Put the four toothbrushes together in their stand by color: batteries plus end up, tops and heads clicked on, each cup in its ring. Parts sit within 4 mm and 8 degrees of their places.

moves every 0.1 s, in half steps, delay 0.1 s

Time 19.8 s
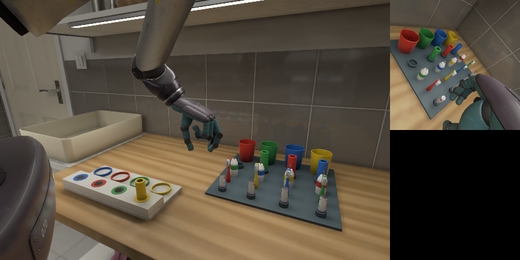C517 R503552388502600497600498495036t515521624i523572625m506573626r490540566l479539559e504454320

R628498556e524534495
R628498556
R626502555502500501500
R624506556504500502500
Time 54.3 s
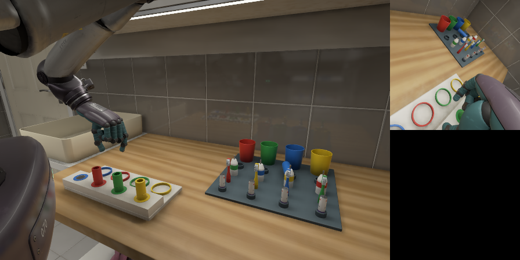C517 R440556397500600500600500492020t515522624i516570625m506543574r490540566l479539559e478460352

R643498503t500497500i499506501m500500501r500500501
R642498501500506500500
R642498501
R642498501501504498500e558496442
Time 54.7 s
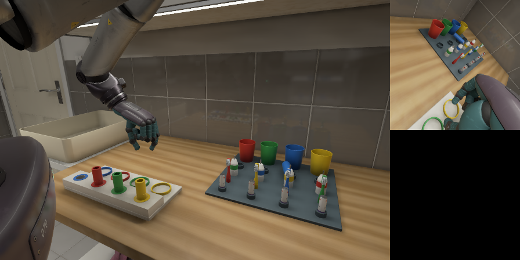C517 R466556398499600500599501489023t515520624i515574625m506543575r490540566l479539559e489458342

R643498503501504498500
R643498503500506500500
R643498503500506500500
R641498503
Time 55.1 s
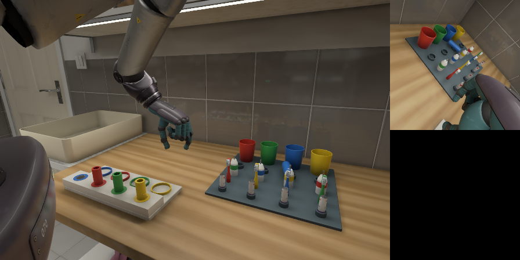C517 R489556399499600500599501486025t515519624i515575625m506543575r490540566l479539559e497458334

R643498502501504498500
R643498502501504498500
R643498502501506498500
R642498501500506500500e533526471
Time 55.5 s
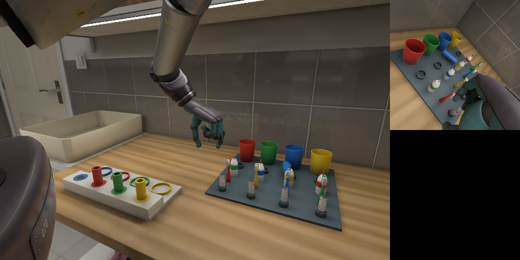C517 R509556400499600500599501484025t515519624i515575625m506543575r490540566l479539559e503459328

R641498503e533532475
R643498503501504498500
R643498502501506498500
R642502501
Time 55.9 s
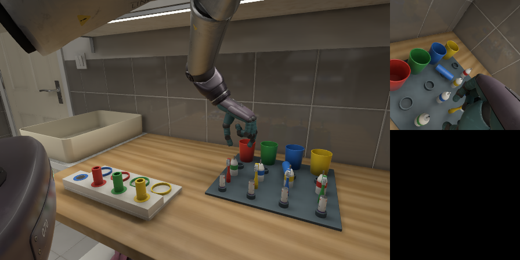C517 R532556401499600499598501481025t515519624i515575625m506543575r490540566l479539559e507464324

R637508501501506498500
R631514500
R611520501503504499500
R588526499
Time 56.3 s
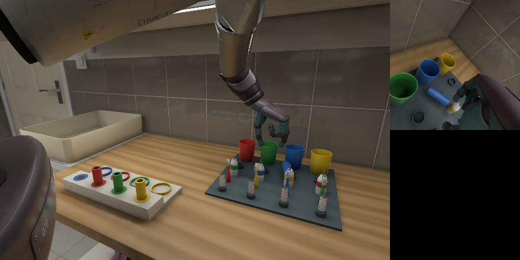C517 R554558401499600499598501478025t515519624i515575625m506543575r490540566l479539559e510472325

R555530500
R529532499
R512524499
hold
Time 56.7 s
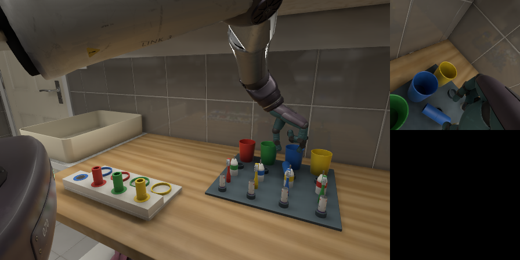C517 R564563402499600500597501477025t515519624i515575625m506543575r490540566l479539559e511478327

hold
R499500497
hold
hold
hold
